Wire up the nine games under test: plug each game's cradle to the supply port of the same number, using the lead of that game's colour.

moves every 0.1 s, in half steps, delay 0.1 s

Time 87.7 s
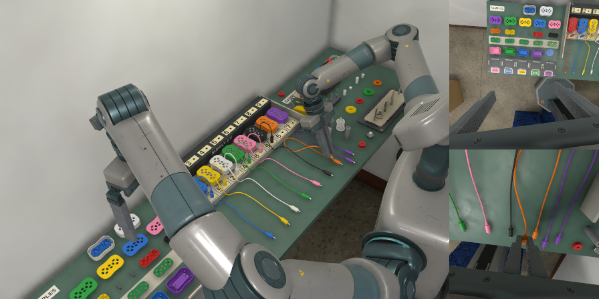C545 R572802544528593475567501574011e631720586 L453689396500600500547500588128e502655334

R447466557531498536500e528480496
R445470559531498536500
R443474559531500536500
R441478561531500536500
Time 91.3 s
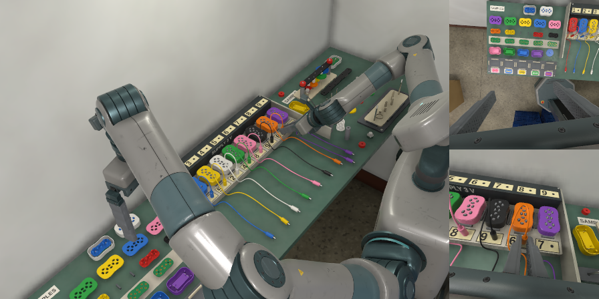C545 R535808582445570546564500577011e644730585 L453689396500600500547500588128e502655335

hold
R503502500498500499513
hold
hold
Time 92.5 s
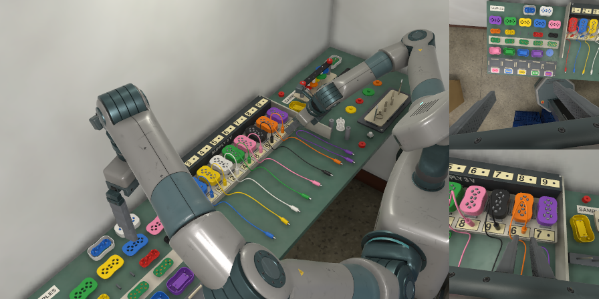C545 R542803577461586533565500576024e645725585 L453689396500600500547500588128e502655334

R565478457469500462500
R567482458469498462500
R570488460469500464500
R570492460469500464500
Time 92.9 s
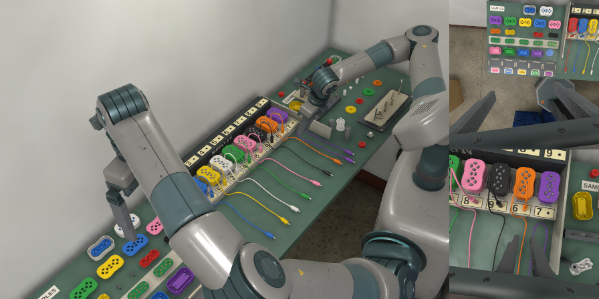C545 R555799569484598514564500577024e646721585 L453689396500600500547500588128e502655334

R570498463470500463500
R571502466470500463500
R571508466470500463500e483494502
R572512467470500463500
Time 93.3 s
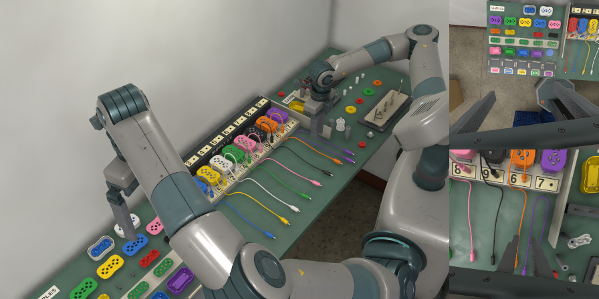C545 R567799563506600495564500577024e645720585 L453689396500600500547500588128e502655334

R570516467470500463500
R567522468469500464500
R557526471469500464500
R546528475471500466500
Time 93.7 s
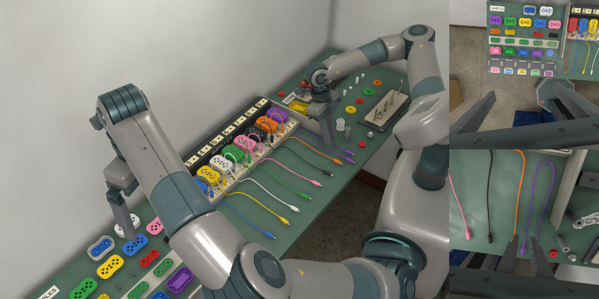C545 R578802558525595479564500577024e643721585 L453689396500600500547500588128e502655334

R528518483481500476500
R512508491
R505502496498500496500
hold
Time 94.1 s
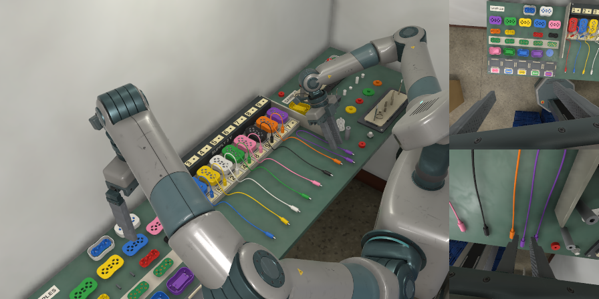C545 R582806556537587469564500577024e638722586 L453689396500600500547500588128e502655334

hold
R523508480491500488500e489516502 Le500508510
R542518464480500477500e480524503
R554528455472500467500e469528504
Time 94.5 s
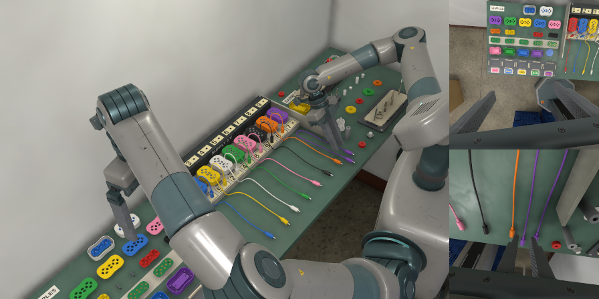C545 R585807553542583465564500577024e637724586 L453689396500600500547500588128e502655335

R550530460472500467500e459526504
R538532469481500478500e466520502
R526530479
R514522488497500498500
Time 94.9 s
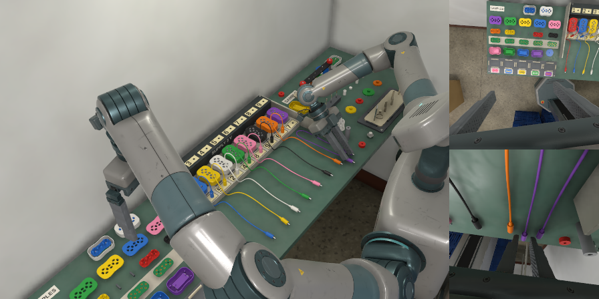C545 R592813547554571455564500577024e632728587 L453689396500600500547500588128e502655335

R506514495
hold
hold
hold
R501500498502500501476
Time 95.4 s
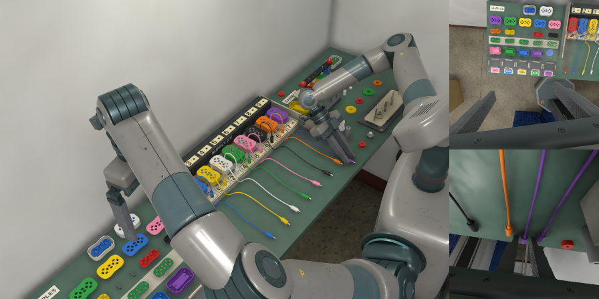C545 R593815547555570454564500577024e632729587 L453689396500600500547500588128e502655335

hold
R501500498
hold
hold
R501500498500500500500
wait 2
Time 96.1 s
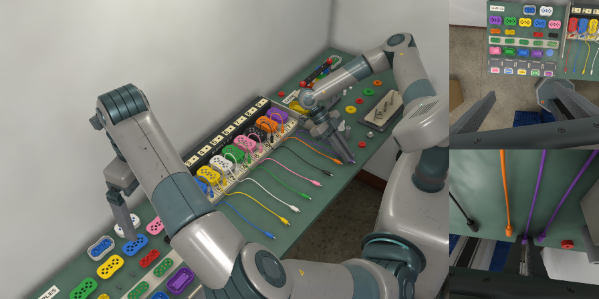C545 R593815547555570455564500577011e632729587 L453689396500600500547500588128e502655335

R496484502510500513500
R491468508522500524500
R480448520530502533500
R469438532532502534500
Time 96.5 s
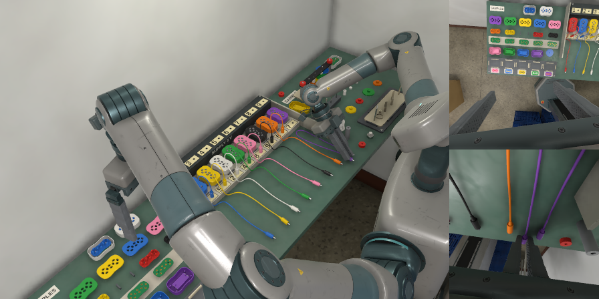C545 R591810548546581463564499577011e640726586 L453689396500600500547500588128e502655335

R458438543531502536500
R450446550529502534500
R445454556530502533500
R444460558530502533500
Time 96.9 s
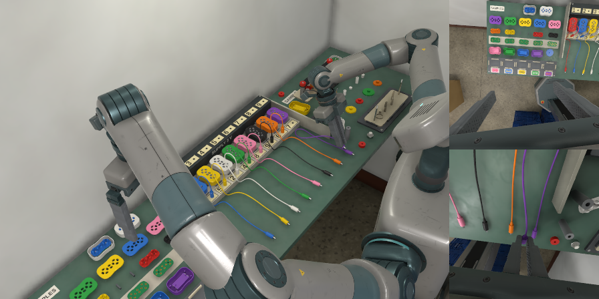C545 R583801557527594478566499576011e648724584 L453689396500600500547500588128e502655335

R443466559532502534500
R441470561531502536500
R440474563531502536500
R440478563532502534500e521496496
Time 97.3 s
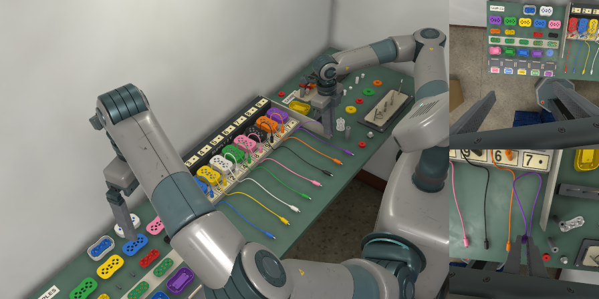C545 R574796566509599494567498575011e651723584 L453689396500600500547500588128e502655335

R439482564534502535500e514496495
R437484563534502535500
R439488561532500537500
R439492561531502536500
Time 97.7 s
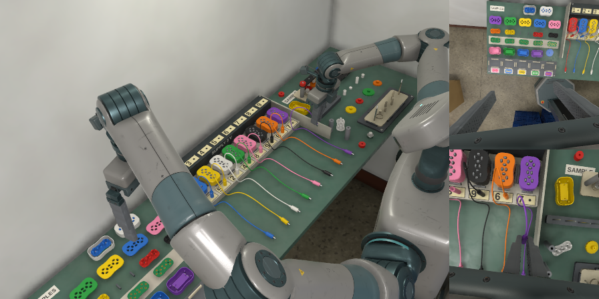C545 R561793579485598516568498573011e655723583 L453689396500600500547500588128e502656335

R440500563531502536500
R439510561531502536500
R444526558534502535500
R452542547534502535500
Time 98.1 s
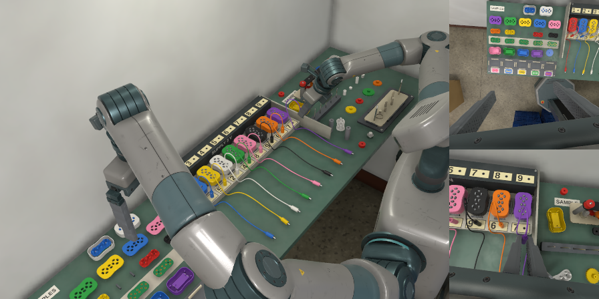C545 R551795591466588534569499572011e657726582 L453689396500600500547500588128e502656335

R470546530534502535500
R486542512529500534500
R497526500519500524500
hold
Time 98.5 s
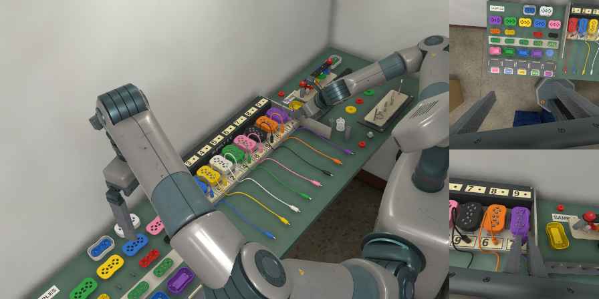C545 R547802595452574548570499571011e658729582 L453689396500600500547500588128e502656335

hold
hold
hold
R498508499
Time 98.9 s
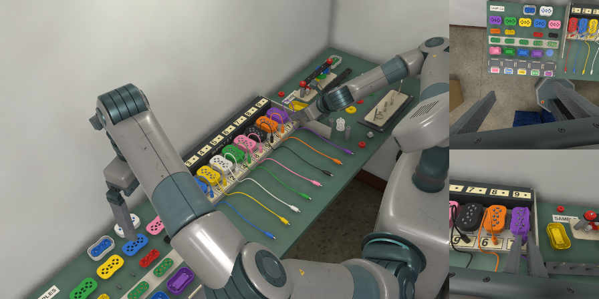C545 R547803595450571549570500571011e660731581 L453689396500600500547500588128e502656335

R498516499
R498520499
R500518500
R500518500502500501500
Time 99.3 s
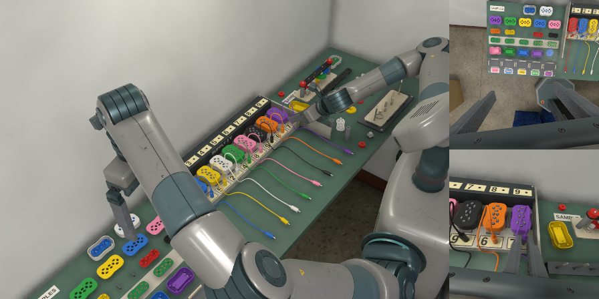C545 R546806595450571549570500571011e658731582 L453689396500600500547500588128e502656335

R501522498
R500528500
R500534500
R500532500
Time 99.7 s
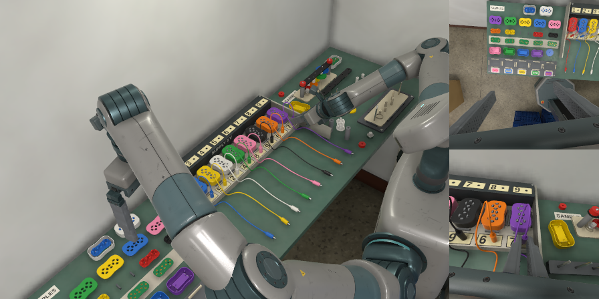C545 R546808595449569551570500571011e658732582 L454689396500600500547500588128e502655335

R500526500
R500514500
R501504498
R501502498
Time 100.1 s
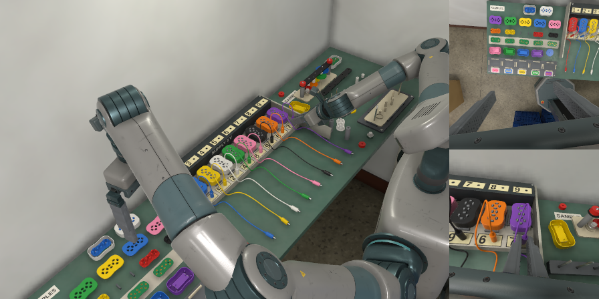C545 R546808595449569551570500571011e657732582 L453689396500600500547500588128e502656335

hold
hold
hold
hold
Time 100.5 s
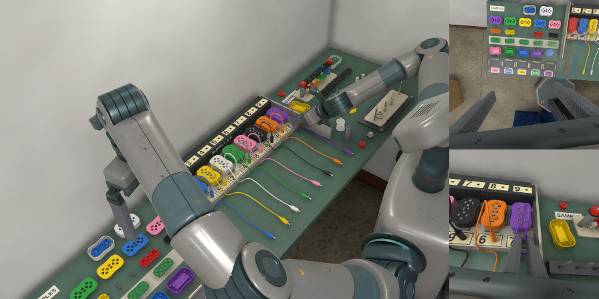C545 R546808595449570550570500571011e657732582 L453689396500600500547500588128e502656335

R501502498498498499510
R501502498498498499507
hold
hold
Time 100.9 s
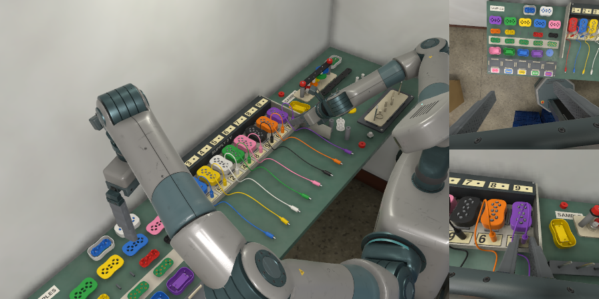C545 R546809595449571549570500572018e658732582 L453689396500600500547500588128e502656335

R502494497498500499500
R511484488490500487500
R521472478480500477500e496478502 Le499500502
R532462461473498470500
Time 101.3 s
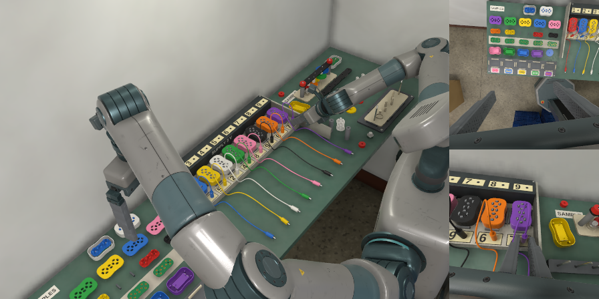C545 R548807593454576545570500572018e658730582 L453689396500600500547500588128e502655335

R540460447471496466506
R541464433469496464500
R538470426468496463500
R532478421468496463500
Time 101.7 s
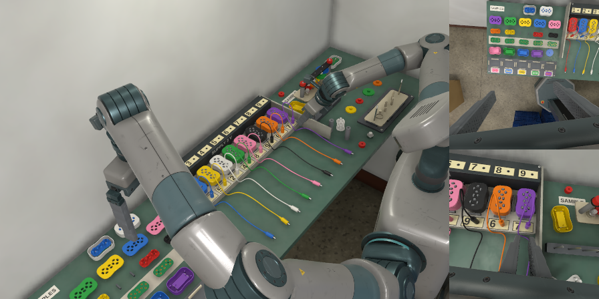C545 R554801583470591529568499573018e656726582 L454689396500600500547500588128e502655335

R524484418468496463500
R518490416469496464500
R514494415469496464500e418466513
R511500413469496464500
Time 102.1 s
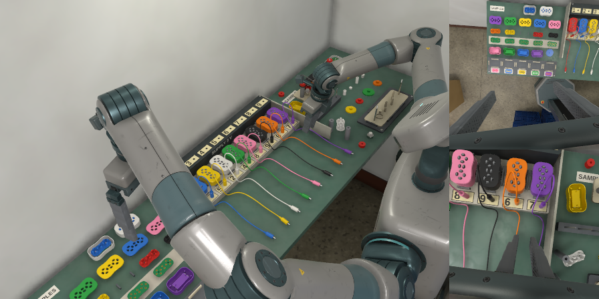C545 R557799571488598513566498575024e649723584 L453689396500600500547500588128e502655335

R508502413469498464500
R505508414468498463500
R504512415468498463500
R503516417468496466500
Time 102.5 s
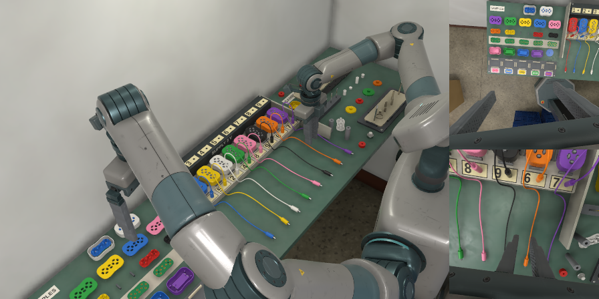C545 R559800556510599494564498576024e634718586 L453689396500600500547500588128e502655335

R506522419468496466500e408504499
R509526432468496466500e411510495
R513526447471498468500
R511520468480498477500
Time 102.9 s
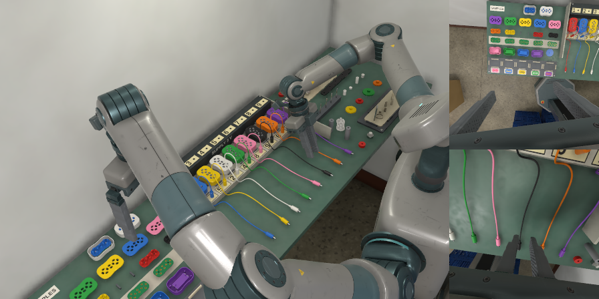C545 R560805542533591474562500578024e615719586 L453689396500600500547500588128e502655335

hold
hold
R501498498
hold
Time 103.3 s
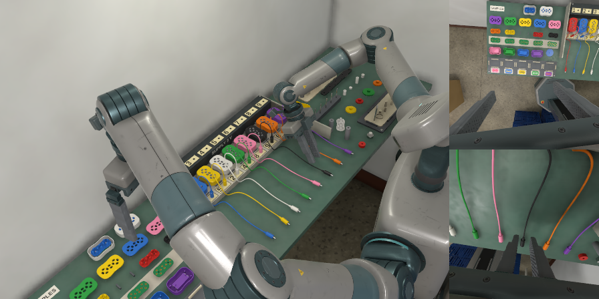C545 R560806540538588470562500579024e612720586 L453689396500600500547500588128e502655335

R504500495498500499500
R522508484491500488500
R541518468482500477500
R553528460475500466500
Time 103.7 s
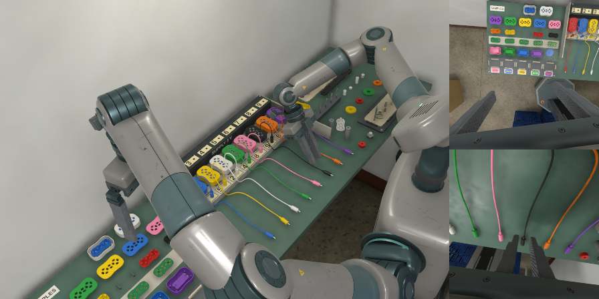C545 R563807538543584466562500579024e611722586 L453689396500600500547500588128e502655335

R550532460475500466500
R538534469481500476500
R526530479e483524500
R513522490e491510498
